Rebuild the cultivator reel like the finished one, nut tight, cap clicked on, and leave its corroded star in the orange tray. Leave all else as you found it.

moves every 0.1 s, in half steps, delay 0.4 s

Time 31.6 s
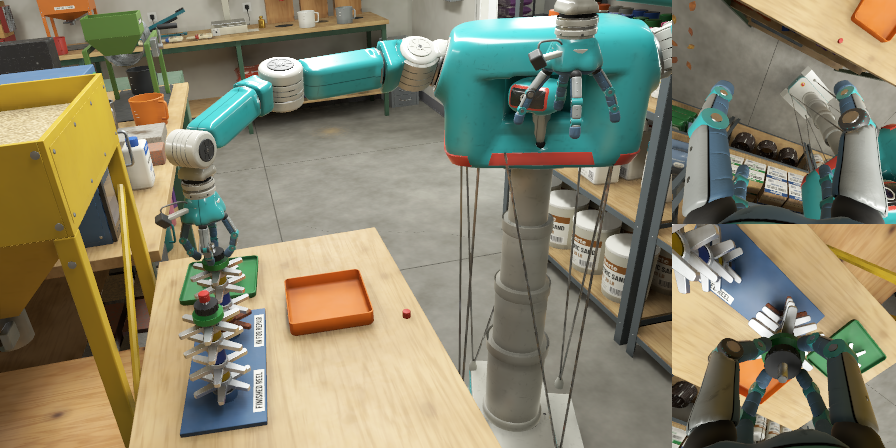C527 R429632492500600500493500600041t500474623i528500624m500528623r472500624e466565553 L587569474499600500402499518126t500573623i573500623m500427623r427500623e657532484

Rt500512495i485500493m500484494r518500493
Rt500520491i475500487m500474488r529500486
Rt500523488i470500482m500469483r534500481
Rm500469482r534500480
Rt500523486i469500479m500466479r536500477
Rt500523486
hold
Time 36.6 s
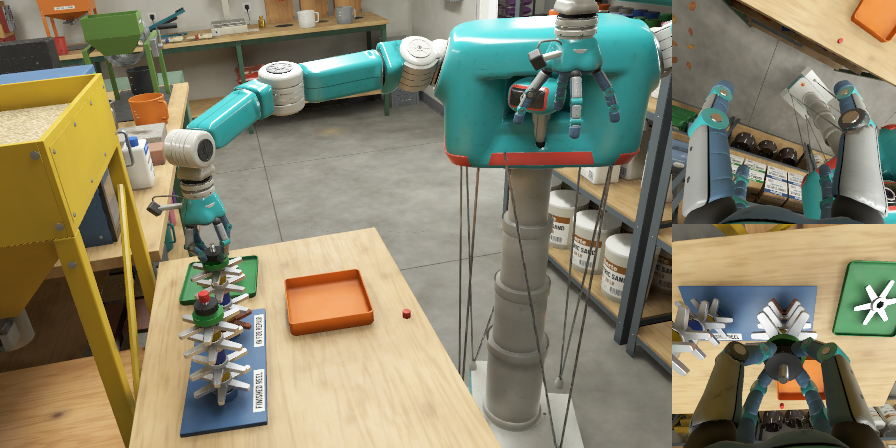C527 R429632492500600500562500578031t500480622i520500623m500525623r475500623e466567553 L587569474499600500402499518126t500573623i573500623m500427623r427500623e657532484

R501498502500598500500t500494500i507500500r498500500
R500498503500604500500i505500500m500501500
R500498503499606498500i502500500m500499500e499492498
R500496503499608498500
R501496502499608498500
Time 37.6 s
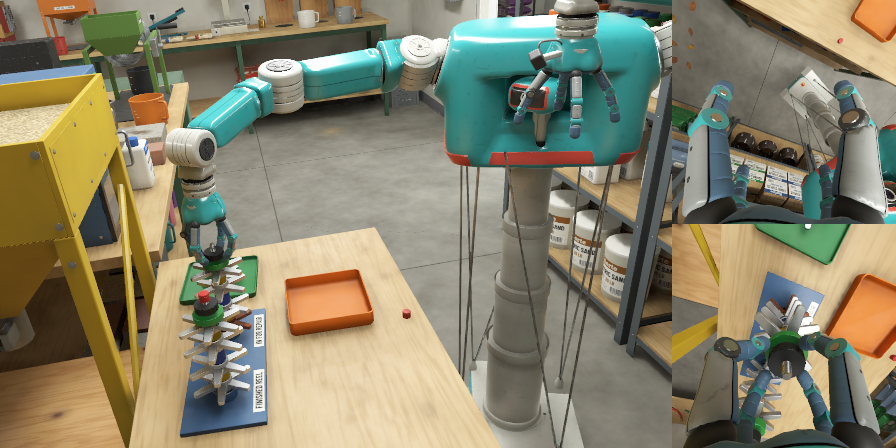C527 R429632492500600499592500461046t500471623i530500623m500530623r470500624e465566554 L587569474499600500402499518126t500573623i573500623m500427623r427500623e657532484

R500498503502606499500e501494494
R500498500500606500500
R500496500499606498500
R501498502499606498500
R501498504500608500500
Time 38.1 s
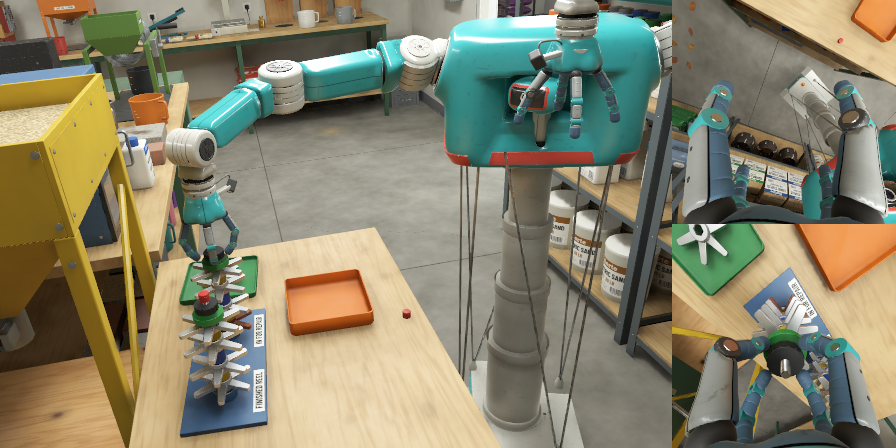C527 R429631492500600500518500402045t500471623i530500623m500529623r470500624e466567553 L587569474499600500402499518126t500573623i573500623m500427623r427500623e657532484

R500496503500608500500
R501496502500606500500e500494497 Le498500501
R501498502499606498500
R501496502499608498500
R501496502499608498500
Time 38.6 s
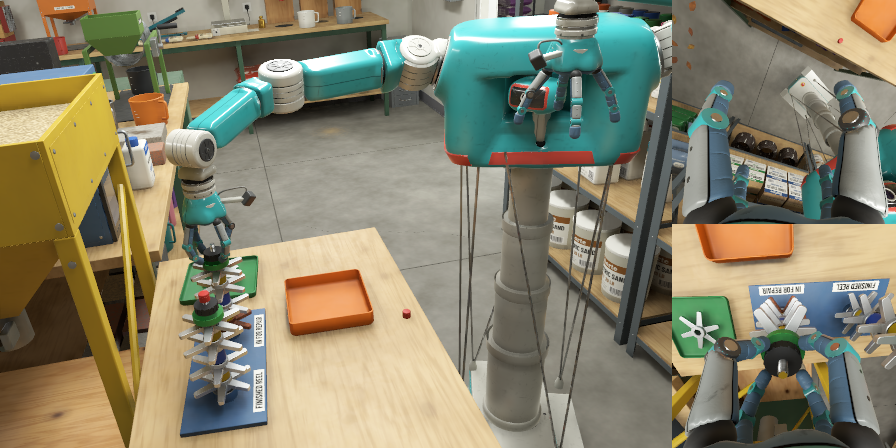C527 R429632492500600500427500431045t500471623i530500623m500529623r470500624e466566553 L587569474499600500402499518126t500573623i573500623m500427623r427500623e657532484

R501498502502606499500
R501498502502606499500
R500496500499608498500e500494497 Le500500500
R500496503499606498500
R500496503500606500500
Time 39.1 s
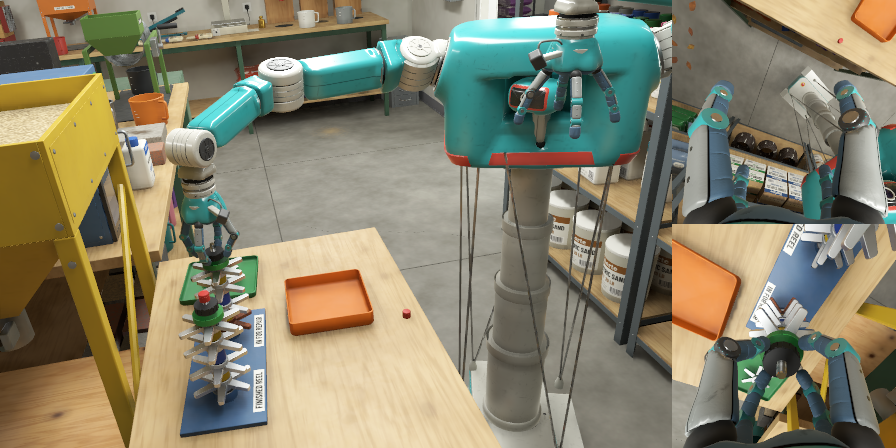C527 R429631492500600500403500523045t500471623i530500623m500529623r470500624e466565553 L587569474499600500402499518126t500573623i573500623m500427623r427500623e657532484

R501498502500608500500
R501498502500596500500
R500498503500576500500
R501498502500548500500
R501498502500522500500
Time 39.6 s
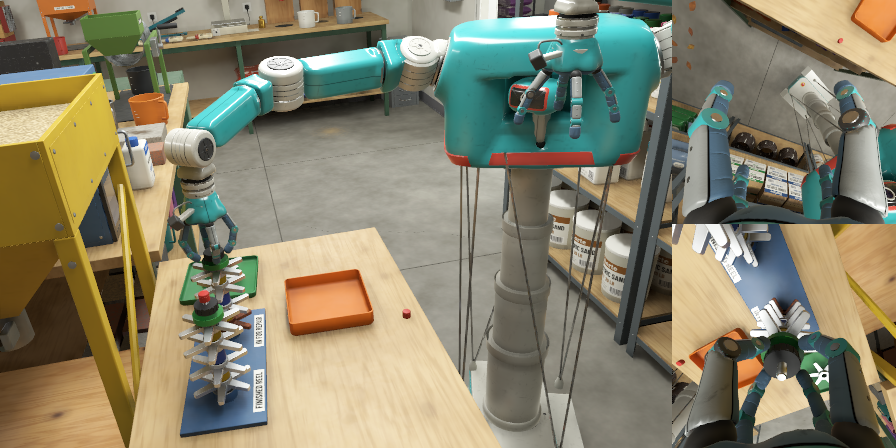C527 R429631492500600500466500594045t500471623i530500623m500529623r470500624e466565553 L587569474499600500402499518126t500573623i573500623m500427623r427500623e657531484

hold
hold
R501496502500496500500t500504501i495500500m500495500r506500500
R501496502500492500500
R498496501499490498500t500505500i494500500m500495500r506500500
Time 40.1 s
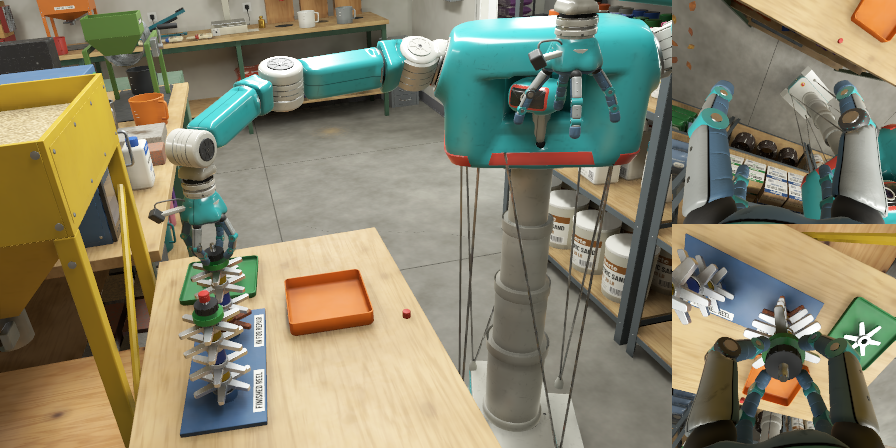C527 R429632492500600500524500597045t500471623i530500623m500529623r470500624e466565553 L587569474499600500402499518126t500573623i573500623m500427623r427500623e657531484

R498498501500490500500t500506500i494500500m500494500r506500500
R500498503500490500500t500506500i494500500m500499500r502500500
R500498503500486500500t500506500i494500500r501500499
R500498503500470500500t500504498i495500498m500493498r508500497e499494498
R500498503500450500500t500509495i487500494m500483493r518500493
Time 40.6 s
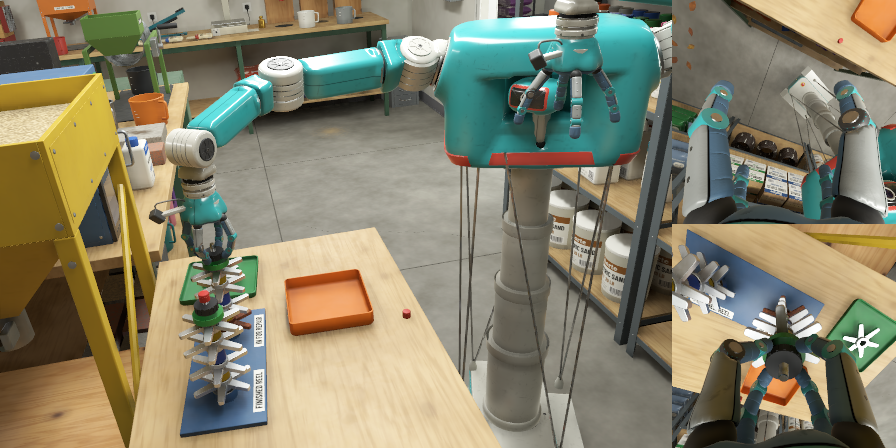C527 R429631492500600500520500598037t500475624i525500623m500526623r474500624e466565553 L587569474499600500402499518126t500573623i573500623m500427623r427500623e657531484

R500498503498422501500t500515492i480500489m500476489r525500488
R500496503498402501500t500513494i483500491m500480491r522500490
R500496503500392503500t500514493i481500490m500478490r523500489
R498496504500390503500t500516492i479500489m500476488r525500487
R498496504500390503500t500517491i477500487m500474487r528500486
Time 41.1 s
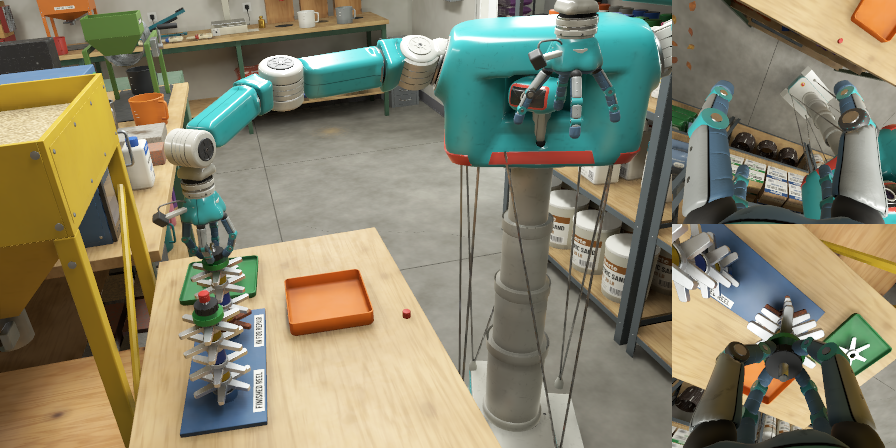C527 R429632491501600500495500600032t500479623i521500623m500524624r476500624e466564553 L587569474499600500402499518126t500573623i573500623m500427623r427500623e657531484

R496496505501390502500e499496498
R495496503500388500500
R495496503498390501500m499475487r527500486
R493496505498390501500
R492496503500390503500
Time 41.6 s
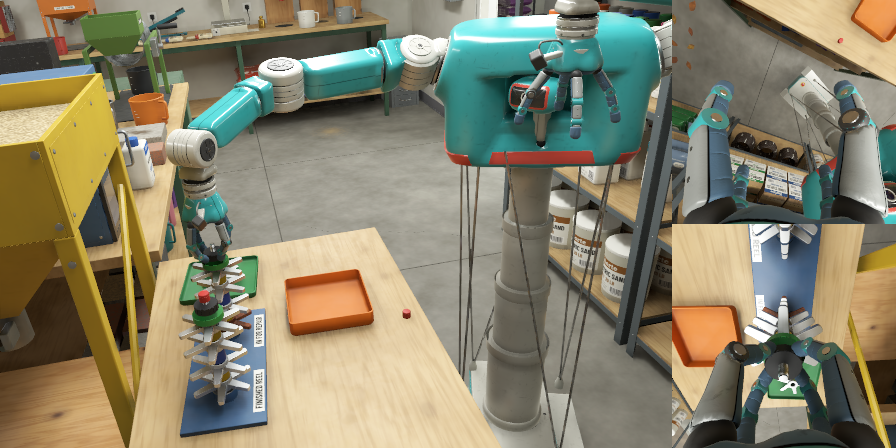C527 R430632491500600500415500553030t500480623i520500623m500523623r476500623e466566553 L587569474499600500402499518126t500573623i573500623m500427623r427500623e657531484

R492496503500390503500
R492496503498390501500
R493496500498390501500e501496502
R493496500497388502500
R493496500497388502500
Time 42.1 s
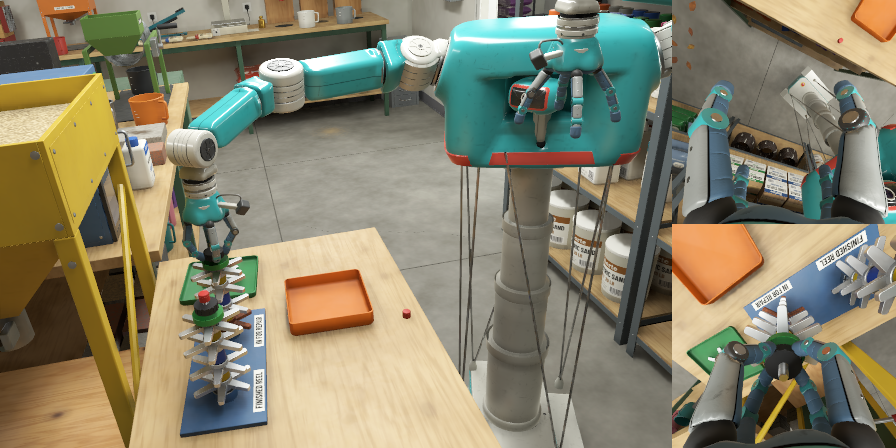C527 R430632492500600501411501454030t500479623i520500623m500523623r477500623e466566553 L587569474499600500402499518126t500573623i573500623m500427623r427500623e657531484

R492496499498390501500
R493496497500390503500
R493496497497390502500
R495496496498390501500e502496499
R495496496498390501500
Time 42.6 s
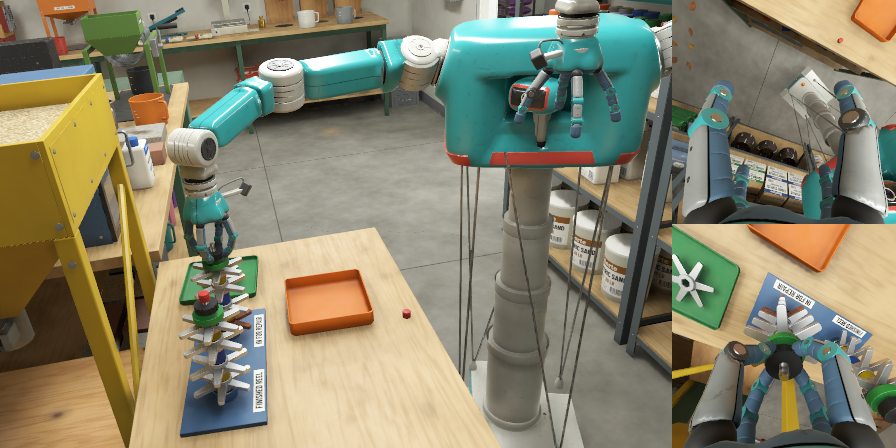C527 R430631492500600500483500401030t500479623i521500623m500523623r477500623e465566554 L587569474499600500402499518126t500573623i573500623m500427623r427500623e657531484

R495496496498390501500
R498496497498388501500
R498496497498390501500
R498496497498390501500
R499496498498390501500e501494502
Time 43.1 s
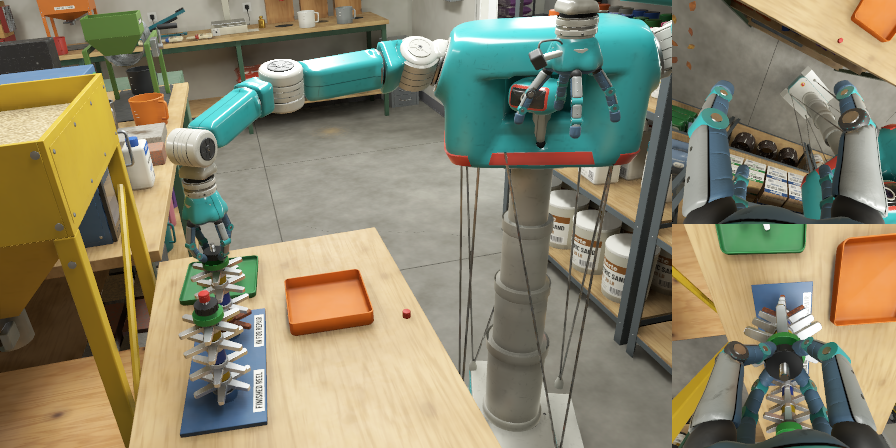C527 R429631492500600501581500442030t500480623i521500623m500523623r477500623e465566554 L587569474499600500402499518126t500573623i573500623m500427623r427500623e657532484

R499496498498392501500
R499496498498410501500t500514493i480500489m499478489r523500489
R500496500498436501500t500516492i477500488m499475488r525500488
R500496500500466500500t500517492i476500487m499474487r526500487
R500496500500488500500t500514493i480500489m499477489r523500489
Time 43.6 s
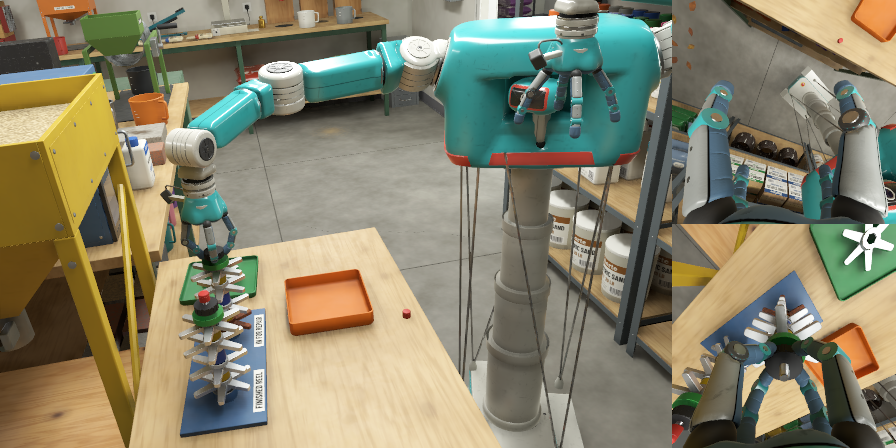C527 R429631492500600500592500539030t500480623i521500623m500524623r477500623e465567554 L587569474499600500402499518126t500573623i573500623m500427623r427500623e657531484

Rt500512495i483500492m499481492r520500492
Rt500514494i481500491m499478490r522500490
Rt500511495i484500493m499482493r518500492
R500496500500504500500t500504498i494500498m500494498r507500498
R500496500500508500500t500499500i501500500m500501500r499500500
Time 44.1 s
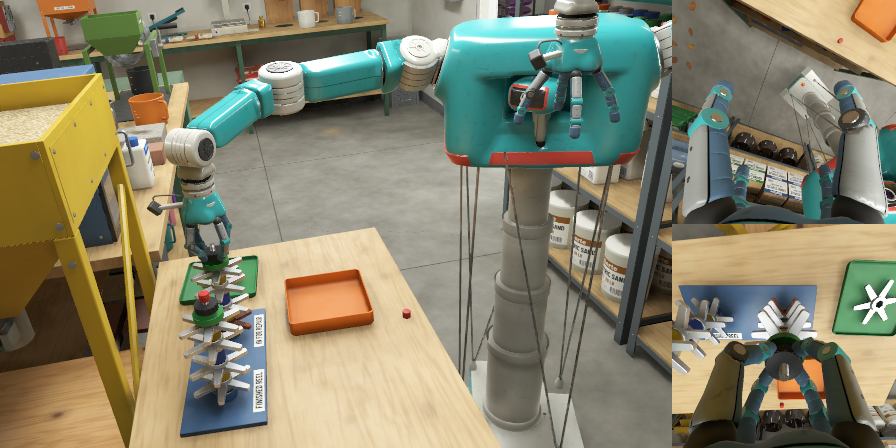C527 R429631492500600500561499579030t500480623i520500623m500524623r477500624e466567553 L587569474499600500402499518126t500573623i573500623m500427623r427500623e657531484

R500496500500512500500t500498500i502500500m500502500r498500500
R501498502500522500500t500497500i503500500m500503500r497500500
R501498502500556500500t500496499i504500499m500503499r496500499
R501498502500588500500t500494500i506500500m500505499r496500499
R501498502500604500500t500495500m500502499
